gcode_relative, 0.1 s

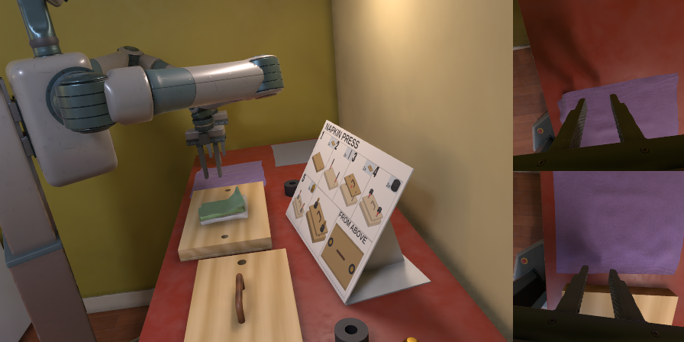R 460 85 68, 0 0 -100, 81 -59 0, 37. L 580 283 66, -1 0 -100, 86 -52 0, 42. Base. Camera -67 -1121 565, 47 81 -36, 83 -54 -14

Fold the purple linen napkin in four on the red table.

T1 G91 G1 X6.6 Y-3.7 Z-7.5 A0.0 B-0.1 C0.6 S39.7
T2 G91 G1 X6.4 Y-5.0 Z-6.0
